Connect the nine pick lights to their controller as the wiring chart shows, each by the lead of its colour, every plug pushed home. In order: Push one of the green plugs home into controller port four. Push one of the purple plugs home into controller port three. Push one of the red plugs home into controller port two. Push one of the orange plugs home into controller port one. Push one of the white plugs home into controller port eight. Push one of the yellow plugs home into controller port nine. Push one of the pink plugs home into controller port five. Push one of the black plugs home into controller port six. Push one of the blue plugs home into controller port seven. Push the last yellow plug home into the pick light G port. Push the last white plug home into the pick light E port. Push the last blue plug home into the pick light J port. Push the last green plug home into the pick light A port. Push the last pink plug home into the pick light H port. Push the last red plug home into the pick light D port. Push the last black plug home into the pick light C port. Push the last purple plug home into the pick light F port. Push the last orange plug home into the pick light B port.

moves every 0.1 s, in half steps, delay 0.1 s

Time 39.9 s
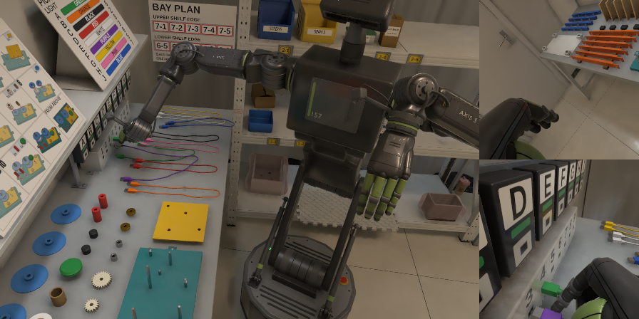C537 R398713547444583508503492600002t517534624i516558626m507545562r490543555l478542551e463632564 L576632397500600500545500589096t515512623i521394624m504394625r487393622l472396602e659613411

R498496499495498502500
R497496501
R495496502
R491498501
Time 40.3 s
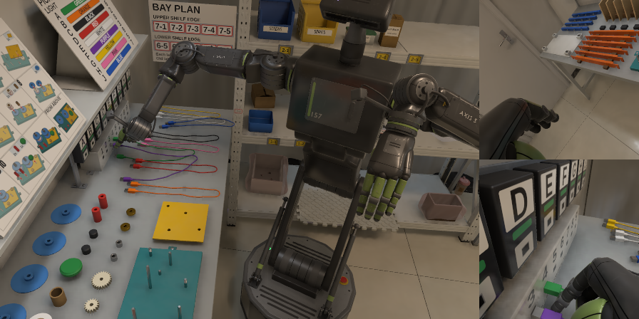C537 R397713547444582506502494600002t517534624i516558626m507545562r490543555l478542551e463631565 L576632397500600500545500589096t515512623i521394624m504394625r487393622l472396602e659613411

R489498500
R491498501t502515495i503485494
Rt503517494i503482493
Rt503520493i504480492
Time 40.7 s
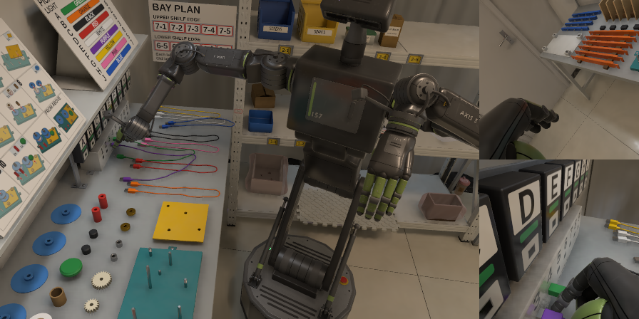C537 R396713547444582506502494600002t516535624i516558626m507545562r490543555l478542551e463632564 L576632397500600500545500589096t515512623i521394624m504394625r487393622l472396602e659613411

Rt503522491i504478490
R497496501t504528488i504471486
R493496502t504530486i503468483
R490496503t503523490i502475488
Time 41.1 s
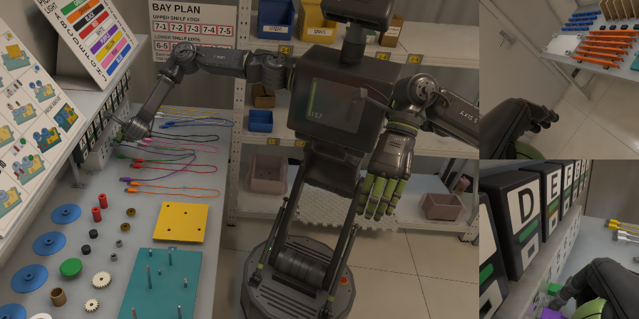C537 R396713548444583506502494600001t517536624i518558626m507545562r490543555l478542551e463632564 L576632397500600500545500589096t515512623i521394624m504394625r487393622l472396602e659613411

R497496503t502508497i502491497
R500496504t502499500i503501500
R503496503t502497500i502503500
R507496503500502500500t501497500i501503500
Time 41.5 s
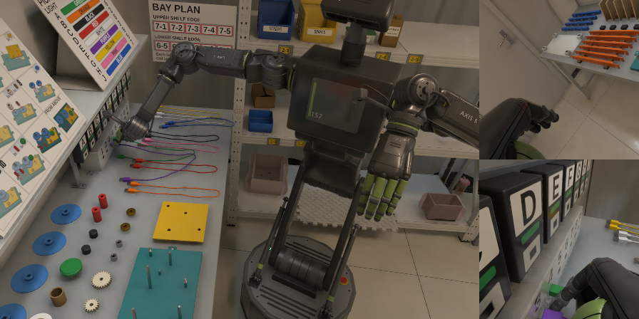C537 R395713548444582506502494600003t516535624i518559626m507545562r490543555l478542551e463632564 L576632397500600501545500589096t515512623i521394624m504394625r487393622l472396602e659613411

R521498502497510501500
R530500499497516501500
R522500498499512502500t500501500m500500501r500499501l500500501
Rt499500500i499500500m500499504r500498504l501498502
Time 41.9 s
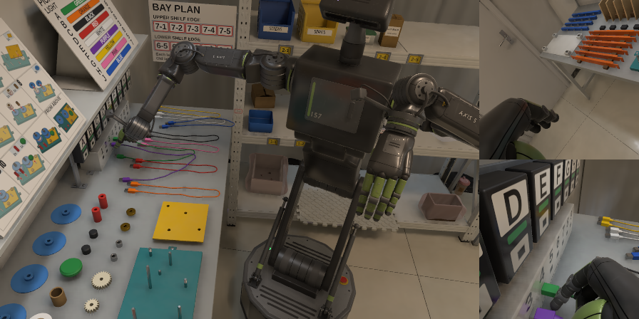C537 R398713548444582509509495600007t517532624i519562626m507545562r490543555l478542551e463631564 L576632397500600500545500589096t515512623i521394624m504394625r487393622l472396602e659613411

Ri498500500m500499506l501498503
Ri498500500m500500506r500499507l500499502
Ri498500500m500500506r500499505l500499505
R499498502m500500505r500499504
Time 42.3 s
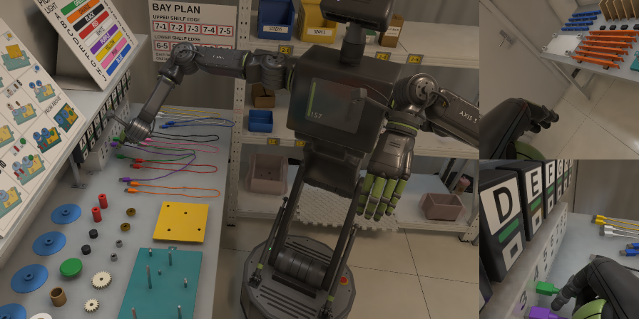C537 R399713548444582510511496599006t516532624i517563626m507544568r490541560l478540554e463632563 L576632397500600500545500589096t515512623i521394624m504394625r487393622l472396602e659613411

Rt499503501i500494500m500500504r500500503l501500504
hold
R502496501498500499500t499504500i500493499
Rt500502499
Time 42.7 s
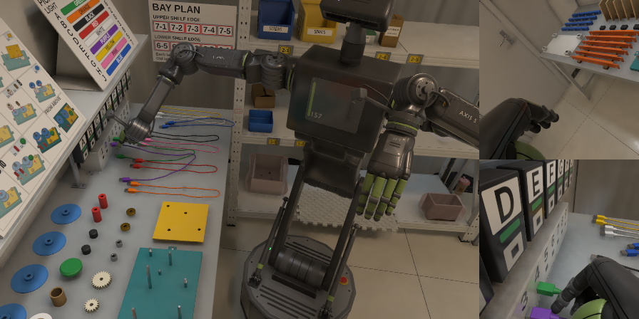C537 R399713548444582510511496599003t515533625i516559626m507544574r490540566l479539559e463632563 L576632397500600500545500589096t515512623i521394624m504394625r487393622l472396602e659613411

R502498501500500500500t501511496i502489496m500500499r500500499l500500499
Rt502518494i503482493m500500497r500500497l500500497
R500496500t503520493i504480492
R491496494t504520493i504480491m500500497r500500497l501501497
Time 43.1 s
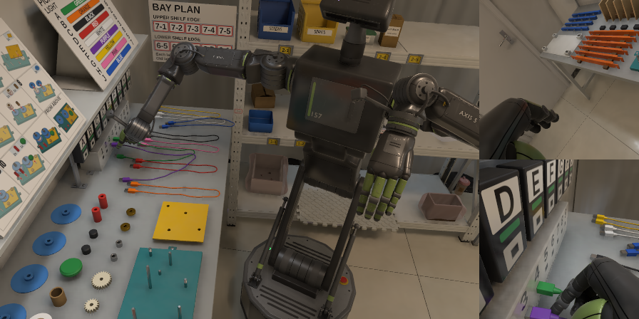C537 R399713548444582510511496599000t514537624i516555625m507544573r490541565l479539558e463632563 L576632397500600500545500589096t515512623i521394624m504394625r487393622l472396602e659613411

R480498490t503522491i502476488m500500497r500500497
R471498486t503525489i501473486m500500497l501501498
R472500489t506527487i506470484m500500497r500500497l500500498
R476500491t506529485i507467482m500500497l500500498
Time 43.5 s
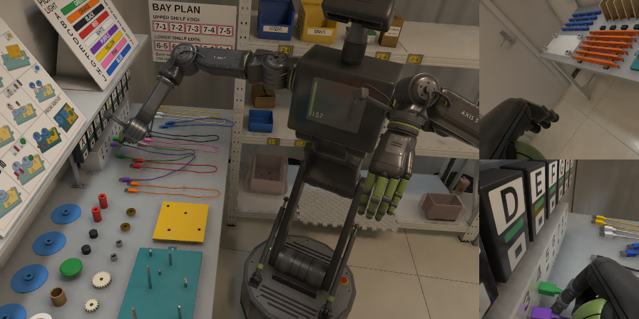C537 R398713547445583510512495599000t513540623i516556625m507544569r490541561l479540555e462632561 L577632397499600500545500589096t515512623i521394624m504394625r487393622l472396602e659613411

Rm500500497r500501497l500500498
Rm500500497l500501498
hold
R483500495t506527487m500500498r500501499
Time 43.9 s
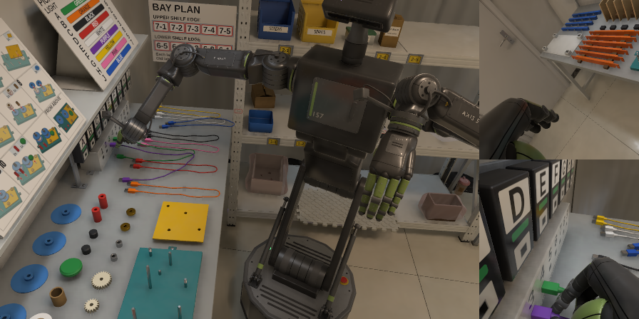C537 R397713547445583511512495599000t513541623i516557626m507544564r490541557l478541552e462633560 L577632397499600500545500589096t515512623i521394624m504394625r487393622l472396602e659613411

R492498499t505519492i505475488m500500501r500500501l500500501
R500496504t503502499i501493497m500500504r500500504l501498503
R503496503t502490501i499507499m499499509r500497506l501498505
R505494504t502489501i499509500r500499507l500499504
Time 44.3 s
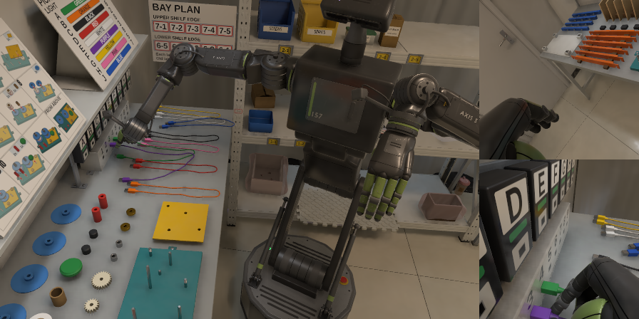C537 R398713547444583510511496599000t514538623i516556625m507544567r490541560l479540554e462632562 L576632397500600501545500589096t515512623i521394624m504394625r487393622l472396602e659613411

R510490502t502489501i499510500m500500505
R516486502t500495501i499505501m500500502r500500502l500500502
R521476502t500499500i500501500r500500501
R523464501t500501500m500500501l500500502
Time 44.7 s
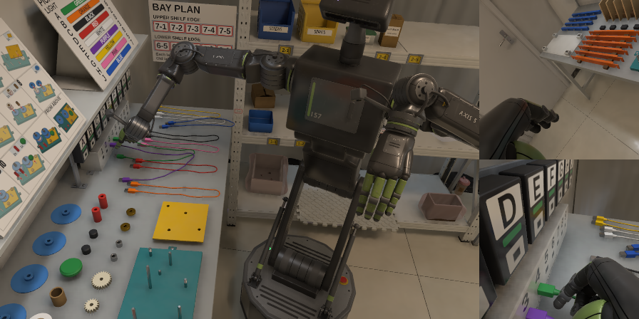C537 R399711548444582510511496599013t515527624i515566625m506543574r490540566l478539558e463631564 L576632397500600501545500589096t515512623i521394624m504394625r487393622l472396602e659613411

R526458499i500499500
R526458499t500501500
R528456500l501500501
R528452500
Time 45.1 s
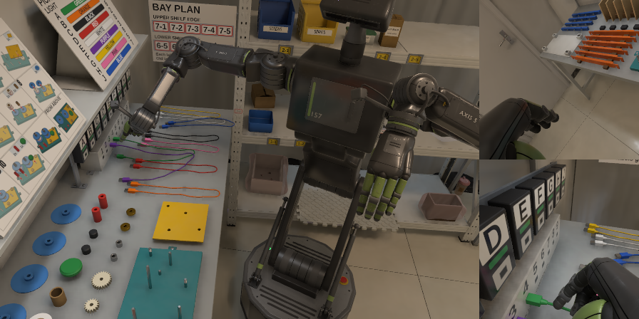C537 R405703547444582509511496599011t515528624i515565625m506543574r490540566l478539559e465629570 L576632397500600500545500589096t515512623i521394624m504394625r487393622l472396602e659613411

R524460499
R520470499
R513482501
hold
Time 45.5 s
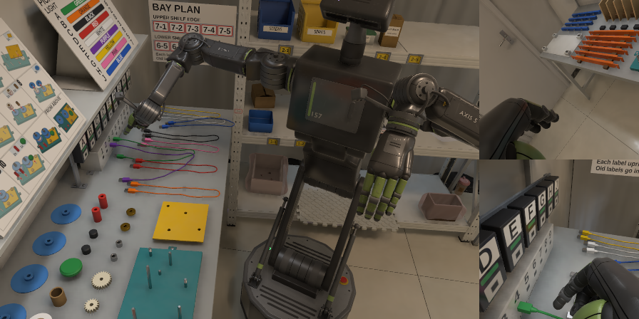C537 R409695547444582509511496599011t515529624i515565625m506543574r490540566l479539560e468627575 L576632397500600500545500589096t515512623i521394624m504394625r487393622l472396602e659613411

R502498501
hold
R504494501
R517476500
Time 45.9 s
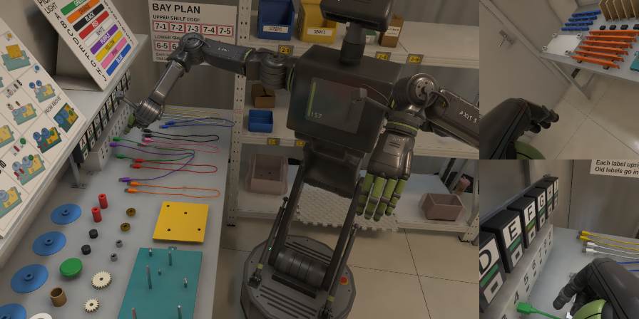C537 R409695547444582510511496599011t515529624i515565625m506543574r490540566l479539560e468627576 L576632397500600501545500589096t515512623i521394624m504394625r487393622l472396602e659613411

R535458499
R565464500
R586482499
R582494498
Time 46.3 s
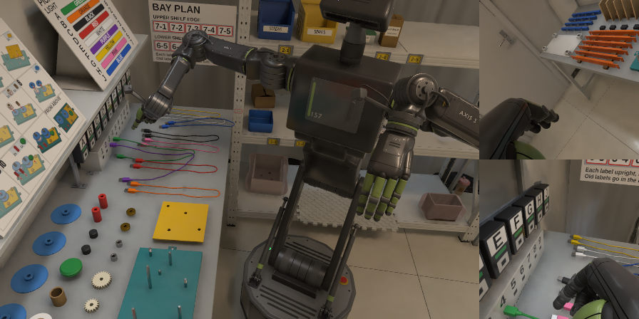C537 R419689547444582509511496599011t515529624i515565625m506543574r490540566l479539560e471626580 L576632397500600501545500589096t515512623i521394624m504394625r487393622l472396602e659613411

R565498500
R537500499
hold
hold
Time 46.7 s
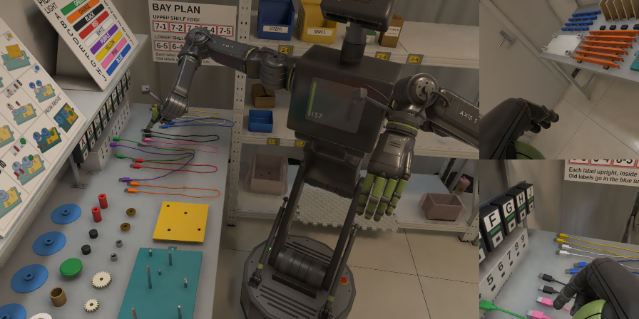C537 R430689546444582509511496599011t515529624i515565625m506543574r490540566l479539560e473625583 L576632397500600500545500589096t515512623i521394624m504394625r487393622l472396602e659613411

hold
B499501501
R504496501 B495507503
B488517507
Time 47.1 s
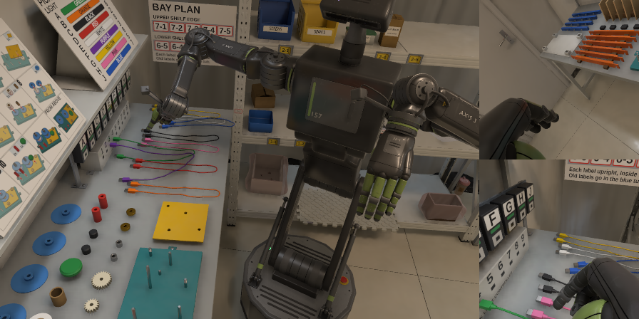C537 R430689546444582509511496599011t515529624i515565625m506543574r490540566l479539560e473625582 L576632397500600501545500589096t515512623i521394624m504394625r487393622l472396602e659613411

B484523509
B487520507
B494510503
hold
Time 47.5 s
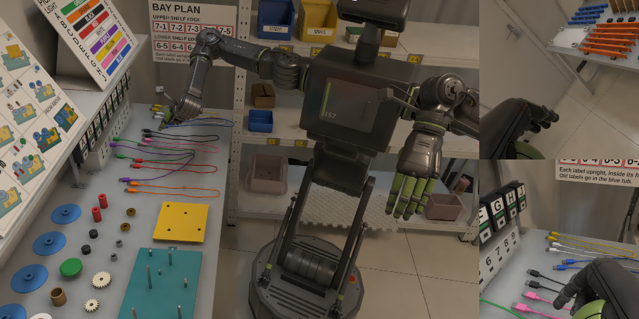C537 R443687544443582508509496600011t515529624i515565625m506543574r490540566l479539560e481625582 L592631398499600500543500590096t515512623i521394624m504394625r487393622l472396602e672613415

hold
hold
hold
hold
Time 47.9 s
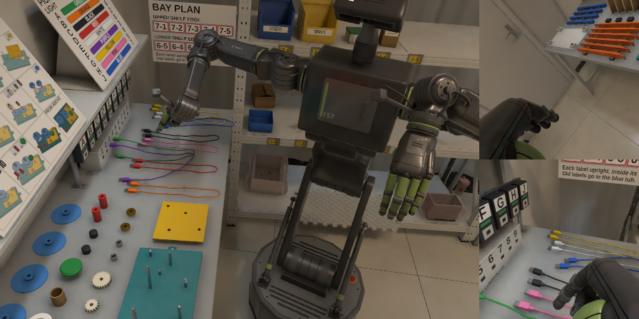C537 R439690544444582508509496600011t515529624i515565625m506543574r490540566l479539560e481625581 L587632397500600500543499590096t515512623i521394624m504394625r487393622l472396602e671612414

hold
hold
hold
hold
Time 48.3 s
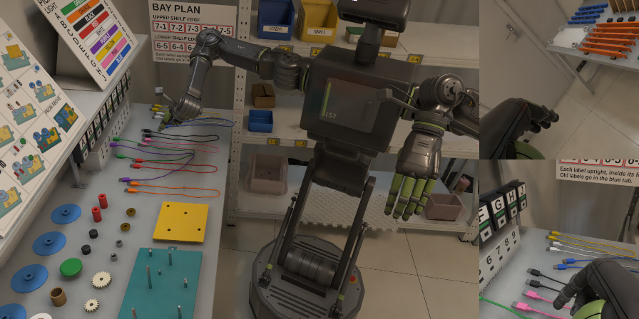C537 R441688544443582508509496600011t515529624i515565625m506543574r490540566l479539560e482625581 L590632398499600500543500590096t515512623i521394624m504394625r487393622l472396602e672613414

R489494489
R482492476498498499500
R472514461
R461542451497498501500
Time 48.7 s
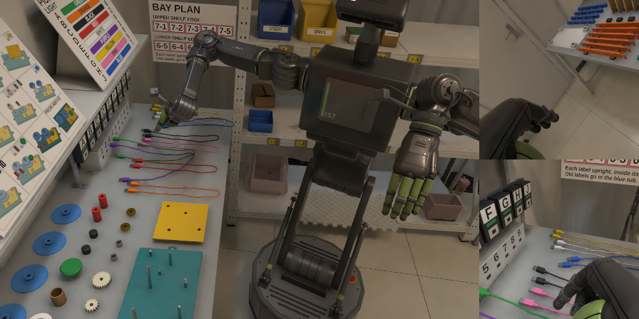C537 R437689540444583507508497600011t515529624i515565625m506543574r490540566l479539560e480626579 L589632398500600500543500590096t515512623i521394624m504394625r487393622l472396602e672613414

R459560452497496501500
R466566456498496499500
R472564463496496499500
R476560469
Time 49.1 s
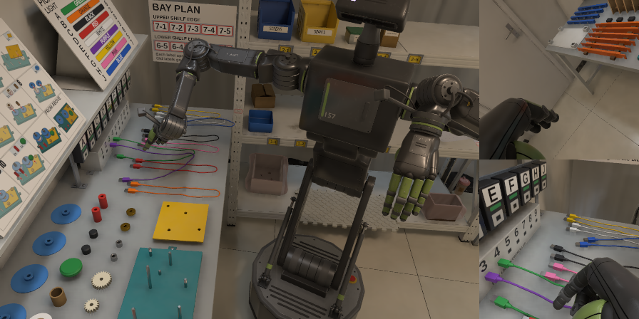C537 R428703530444583505506498600011t515529624i515565625m506543574r490540566l479539560e473630566 L589632397500600500543500590096t515512623i521394624m504394625r487393622l472396602e672613414

R481550477497498501500
R488536482
R495518491
hold
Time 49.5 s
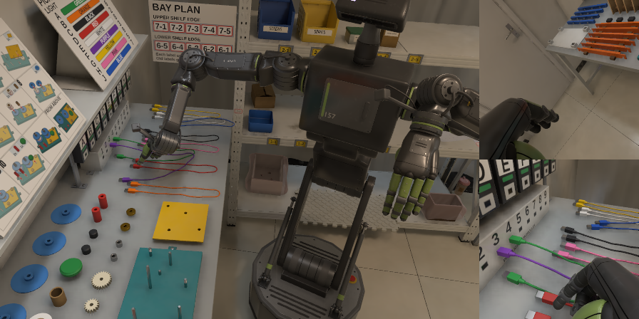C537 R424713525444583503504499600011t515529624i515565625m506543574r490540566l479539560e470634556 L589632398500600500543500590096t515512623i521394624m504394625r487393622l472396602e672613414

L504498501
R504496501
hold
hold
R494504504499514502500
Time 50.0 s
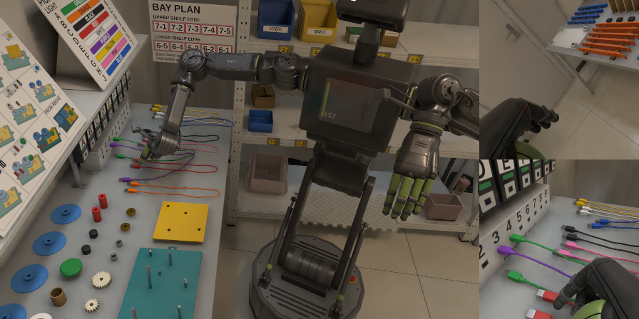C537 R424713525444583503504500600011t515529624i515565625m506543574r490540566l479539560e470634556 L589632398500600500543500590096t515512623i521394624m504394625r487393622l472396602e672612414

R487512506499528502500
R484518507501530503500
R489522506501526503500
R494524504501516503500
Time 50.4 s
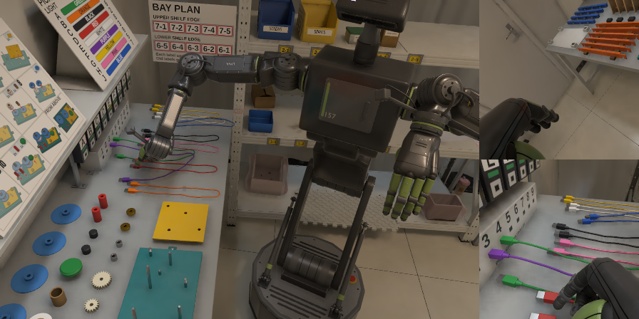C537 R421716526444582512520500598011t515529624i515565625m506543574r490540566l479539560e469637550 L589632397500600500543500590096t515512623i521394624m504394625r487393622l472396602e672613414

R499524502500506500500t499504500i500495500
R504516501
R504504501t500504500i501494500
Rt499504500i500494500
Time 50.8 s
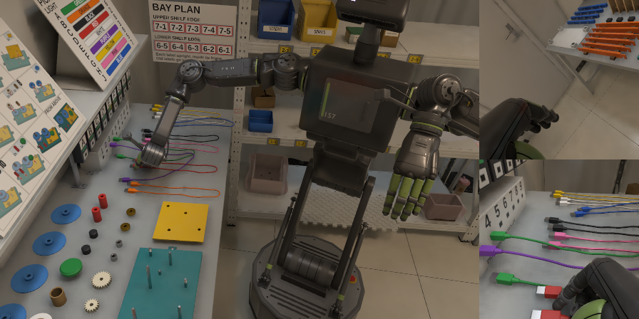C537 R420721526445582516528500596007t516531624i515562626m506543574r490540566l479539560e469640546 L589632397500600500543500590096t515512623i521394624m504394625r487393622l472396602e672612414

R502502501t499505500i501494500
Rt500505498i501494498
Rt501515495i503485494m500500497r500501498l500500498
Rt501524490i504477489r500500497
